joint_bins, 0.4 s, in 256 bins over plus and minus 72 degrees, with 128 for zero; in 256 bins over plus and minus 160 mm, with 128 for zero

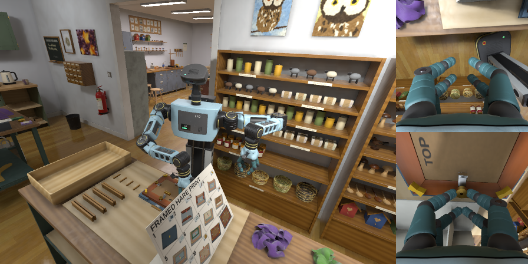R joints 61 2 -71 78 -121 88 80, 456 102 63, 4 20 -98, -98 20 0, 15, tips 19 -16 131, 19 15 131, -19 7 128, -19 -7 128. L joints 67 101 -56 132 -79 95 -76, 320 372 212, 0 0 -100, -32 -95 0, 21, tips 18 19 131, 19 -19 131, -19 -19 131, -19 19 131. Torso joints 724. Base. Camera 1159 336 787, -87 -25 -42, -29 96 4

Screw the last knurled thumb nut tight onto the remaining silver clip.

121 122 133 129 104 141 210 1 128 127 128 128 128 128 128 128 128 128 128 129 128 128 128 128 128 128 128 48 128 128 128 128 128 128 128 128 128 128 128 128 127 128 128 128
